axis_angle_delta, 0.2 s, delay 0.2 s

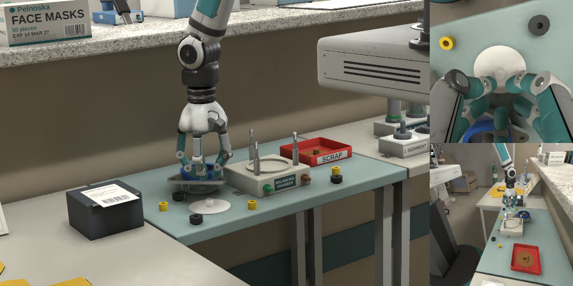R 528 202 85, 0 0 -100, 93 37 0, 28, tips 0 -22 147, 21 -7 146, 13 18 147, -13 17 147, -21 -7 146. Base. Camera -678 972 532, 81 -53 -26, -56 -82 -6

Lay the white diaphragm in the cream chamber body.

position: -0.1 -0.1 -1.4; gripper: 2.8; thumb: 0.0 0.0 -0.1; index: 0.0 0.0 -0.1; middle: 0.1 0.0 -0.1; ring: 0.0 0.1 -0.1; little: 0.0 0.0 0.0
